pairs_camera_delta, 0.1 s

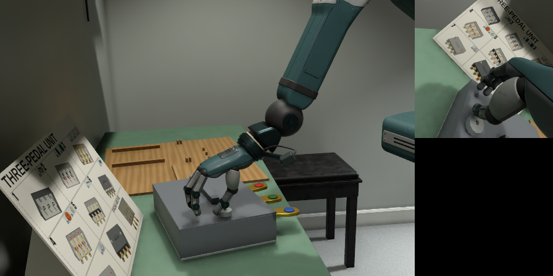R 4 143 930, -21 95 21, -96 -16 -25, 26, tips 13 31 122, 24 72 125, 6 72 125. Base. Camera 1261, -4 -96 -27

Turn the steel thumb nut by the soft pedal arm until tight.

position x=+3 y=+2 z=+0 rotation rx=-0.1 ry=+0.0 rz=-0.3 grip=+15 thumb thumb_x=+5 thumb_y=-16 thumb_z=+3 | base forward=+0 left=+0 turn_left=+0.0
